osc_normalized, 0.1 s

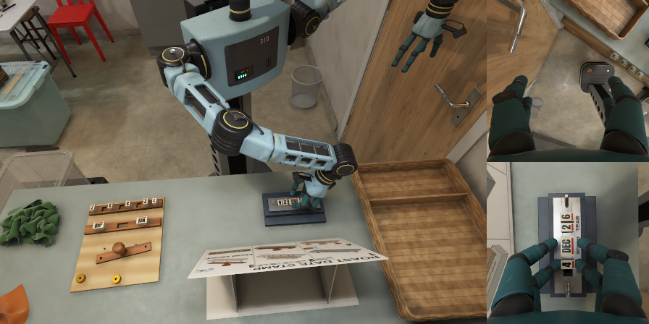R 478 -72 63, -21 -36 -91, -86 51 0, 27, tips 19 -22 131, 19 21 131, -19 17 130, -19 -17 130. L 402 412 347, 0 0 -100, 0 -100 0, 112, tips 19 66 131, 19 -66 131, -19 -66 131, -19 66 131. Base. Camera 775 -439 863, -53 30 -80, 55 84 -5

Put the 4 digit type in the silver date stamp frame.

[0.000, 0.000, 0.000, 0.000, 0.000, 0.000, 0.28, 0.000, 0.000, 0.000, 0.000, 0.000, 0.000, 0.000, 0.015, 0.001, 0.000, -0.016, 0.001, 0.000, 0.000, 0.000, 0.000, 0.000, 0.000, -1.00, 0.000, 0.000, 0.000, 0.000, 0.000, 0.000, 0.000, 0.000, 0.000, 0.000, 0.000, 0.000, 0.000, 0.000, 0.000]
